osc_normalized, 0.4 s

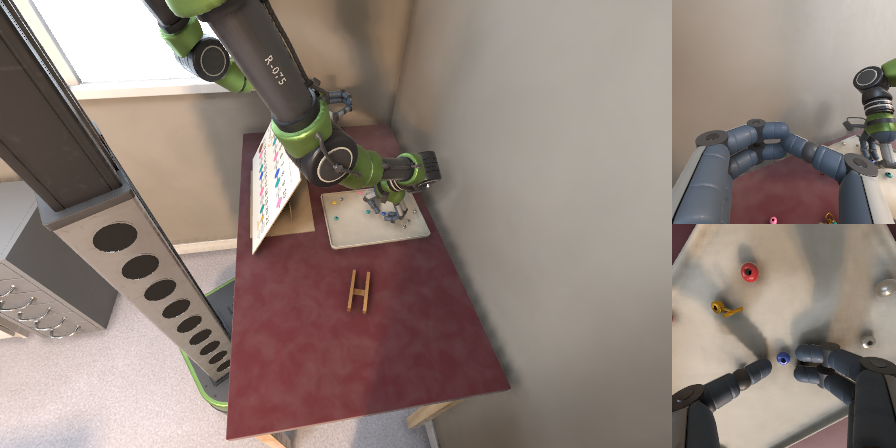R 495 -197 4, -1 3 -100, 40 -92 -4, 21, tips 0 -20 129, 12 19 131, -12 16 130. L 588 80 210, 60 -80 5, -78 -60 -20, 0, tips 0 5 129, 12 -4 130, -12 -4 130. Base. Camera -34 -595 732, 41 49 -77, 78 -62 2

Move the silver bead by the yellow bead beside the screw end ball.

[-0.004, 0.003, 0.134, 0.000, 0.000, 0.000, 0.71, 0.000, 0.000, 0.005, 0.000, -0.001, 0.007, 0.000, 0.002, -0.002, 0.000, 0.000, 0.000, 0.000, 0.000, 0.000, 1.00, 0.000, 0.000, 0.000, 0.000, 0.000, 0.000, 0.000, 0.000, 0.000, 0.000, 0.000, 0.000]
